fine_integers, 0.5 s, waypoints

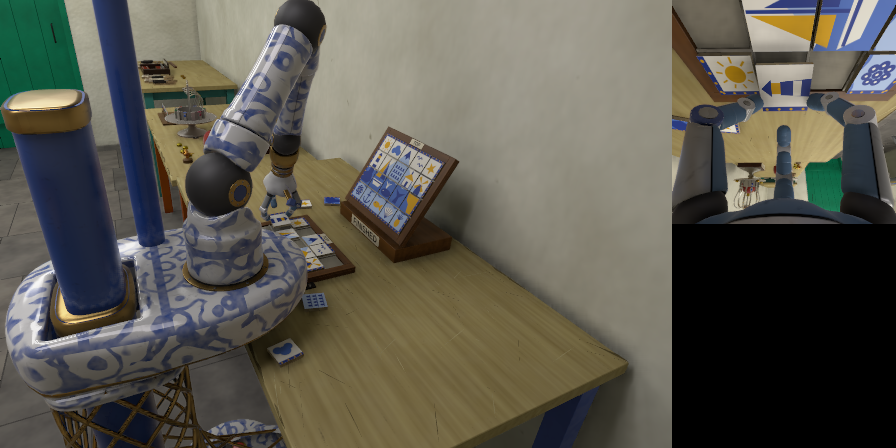R 286 386 60, 0 34 -94, -87 46 17, 47, tips 0 -35 147, 32 19 147, -19 11 143. Base. Camera -67 -715 626, 39 79 -47, 90 -43 4
28621,38605,5995,-14760,25388,4508,4686,0,-3480,14659,3197,1900,14669,-1936,1107,14311,0,0,0

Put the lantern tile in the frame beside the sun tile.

29054,38624,4710,-14790,25724,3991,3171,0,-2780,14459,2399,1099,14370,-1905,1098,14299,1,-2,0
